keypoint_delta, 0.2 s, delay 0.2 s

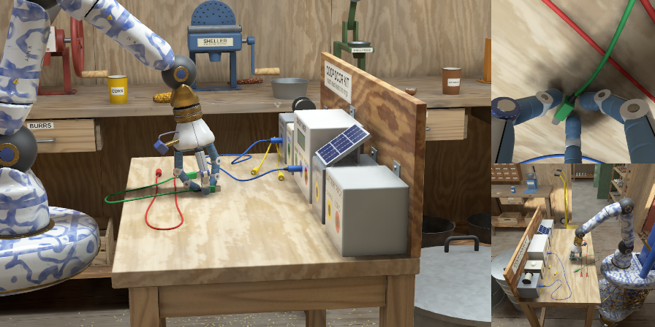R -97 459 1710, 17 98 2, -26 3 96, 24, tips 0 -22 147, 14 9 144, -19 11 147. Base. Camera 474, 0 23 97, 100 1 0

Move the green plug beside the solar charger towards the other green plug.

R499495501502499491497500508t500499500i511504503m499500500 B500500500
